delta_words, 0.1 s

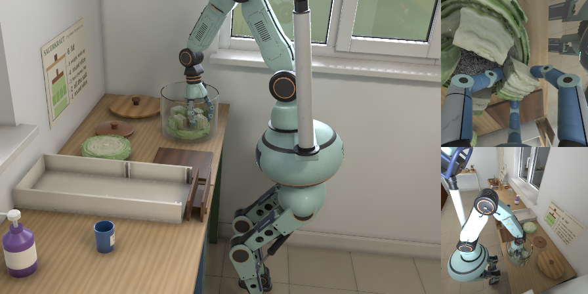R -45 859 1842, 14 98 -16, 62 -21 -76, 54, tips 0 -29 146, 32 18 146, -34 20 146. Base. Camera 924, 2 47 88, 100 -5 0

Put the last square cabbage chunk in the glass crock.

R down 5 tipaway 0 close 15t499505498i480496494m524494493
